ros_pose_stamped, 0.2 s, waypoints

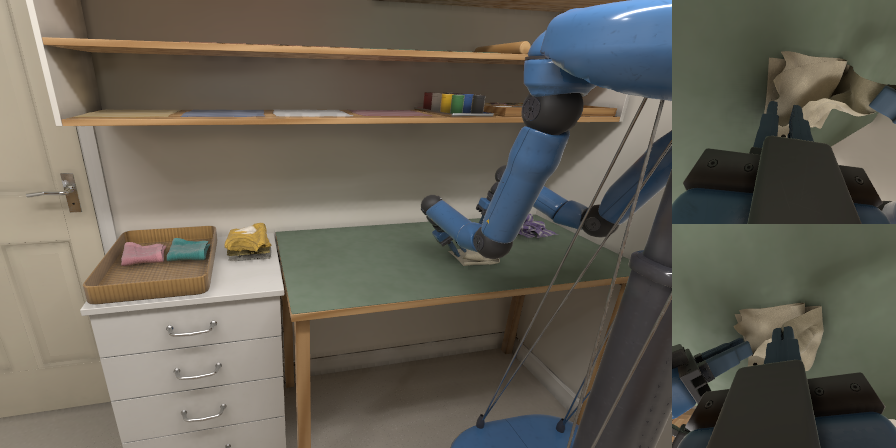R 536 13 89, 14 17 -97, 0 -98 -18, 2. L 498 118 31, -1 -58 -81, -2 -81 58, 18. Base. Camera -646 844 620, 91 -20 -36, -21 -98 2
right_pose: {position: {x: 0.5361, y: 0.0134, z: 0.0894}, orientation: {x: -0.994, y: 0.006, z: -0.071, w: 0.088}}
right_gripper: {position: 0.0018}
left_pose: {position: {x: 0.4983, y: 0.1184, z: 0.0307}, orientation: {x: 0.952, y: -0.009, z: -0.001, w: 0.306}}
left_gripper: {position: 0.0178}
base: {forward: 0.0000, left: 0.0000, turn_left: 0.000}

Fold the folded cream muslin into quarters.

right_pose: {position: {x: 0.5357, y: 0.0136, z: 0.0897}, orientation: {x: -0.994, y: 0.006, z: -0.071, w: 0.088}}
right_gripper: {position: 0.0028}
left_pose: {position: {x: 0.4986, y: 0.1275, z: 0.0349}, orientation: {x: 0.952, y: -0.010, z: -0.001, w: 0.306}}
base: {forward: 0.0001, left: 0.0000, turn_left: 0.000}
